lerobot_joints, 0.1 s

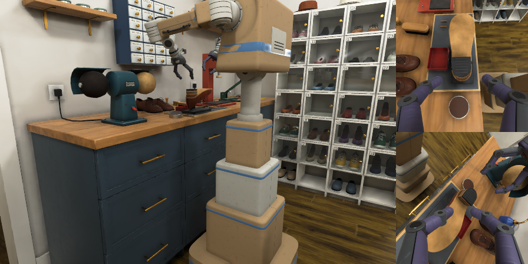R joints 78 56 -63 114 -71 16 107, 380 -182 1172, 9 63 -77, 68 52 51, 28, tips 0 -23 146, 0 22 147. L joints 80 14 -70 81 -72 2 155, 428 -20 1133, 1 -60 -80, -100 -2 0, 67, tips 0 42 146, 0 -41 146. Torso joints 663. Base. Camera -510 1153 1135, 57 -79 -22, -81 -59 0
{"right_j1.pos": 77.7, "right_j2.pos": 55.6, "right_j3.pos": -62.7, "right_j4.pos": 114.2, "right_j5.pos": -71.3, "right_j6.pos": 16.0, "right_j7.pos": 107.4, "right_grip.pos": 22, "right_thumb_x.pos": 0.0, "right_thumb_y.pos": -22.5, "right_thumb_z.pos": 146.0, "right_index_x.pos": 0.0, "right_index_y.pos": 22.0, "right_index_z.pos": 146.8, "left_j1.pos": 79.6, "left_j2.pos": 14.0, "left_j3.pos": -69.9, "left_j4.pos": 81.2, "left_j5.pos": -71.7, "left_j6.pos": 2.2, "left_j7.pos": 155.4, "left_grip.pos": 53, "left_thumb_x.pos": 0.0, "left_thumb_y.pos": 42.4, "left_thumb_z.pos": 146.3, "left_index_x.pos": 0.0, "left_index_y.pos": -41.4, "left_index_z.pos": 146.4, "t1.pos": 662.6, "forward.pos": 0.0, "left.pos": 0.0, "turn_left.pos": 0.0}

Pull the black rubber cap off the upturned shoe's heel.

{"right_j1.pos": 78.1, "right_j2.pos": 53.4, "right_j3.pos": -66.3, "right_j4.pos": 110.2, "right_j5.pos": -71.0, "right_j6.pos": 16.1, "right_j7.pos": 124.0, "right_grip.pos": 22, "right_thumb_x.pos": 0.0, "right_thumb_y.pos": -22.9, "right_thumb_z.pos": 146.3, "right_index_x.pos": 0.0, "right_index_y.pos": 21.6, "right_index_z.pos": 146.9, "left_j1.pos": 79.6, "left_j2.pos": 10.1, "left_j3.pos": -72.0, "left_j4.pos": 76.9, "left_j5.pos": -70.4, "left_j6.pos": 1.2, "left_j7.pos": 153.8, "left_grip.pos": 54, "left_thumb_x.pos": 0.0, "left_thumb_y.pos": 43.1, "left_thumb_z.pos": 146.2, "left_index_x.pos": 0.0, "left_index_y.pos": -41.7, "left_index_z.pos": 146.4, "t1.pos": 664.1, "forward.pos": 0.1, "left.pos": 0.0, "turn_left.pos": 0.0}
